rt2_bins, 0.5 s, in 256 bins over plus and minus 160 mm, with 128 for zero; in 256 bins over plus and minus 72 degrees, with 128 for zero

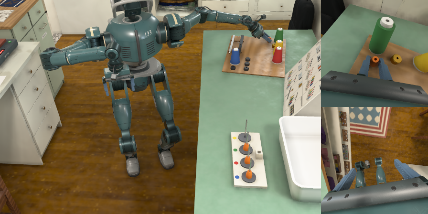R 392 -140 209, 0 0 -100, 0 -100 0, 110. L -101 877 27, 26 72 -65, 94 -34 0, 25. Base. Camera 1728 -196 1168, -76 14 -63, 23 97 -7

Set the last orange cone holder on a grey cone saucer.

0 128 128 128 128 128 128 0 135 123 136 128 128 128 253 128 128 128
